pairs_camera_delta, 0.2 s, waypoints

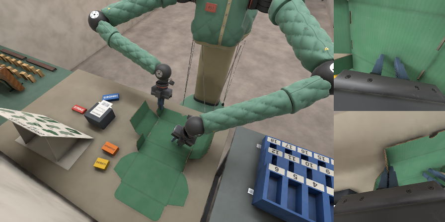R -37 -22 947, -8 87 48, 89 29 -36, 2. L 50 161 849, -33 46 83, 84 54 4, 29. Base. Camera 781, -3 -63 -77

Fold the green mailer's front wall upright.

R: position x=-6 y=+6 z=-10 rotation rx=+8.4 ry=+3.1 rz=-2.3 grip=-2 | L: position x=+0 y=+4 z=+8 rotation rx=+0.5 ry=+0.0 rz=+0.4 grip=+1 | base forward=+0 left=+0 turn_left=+0.0
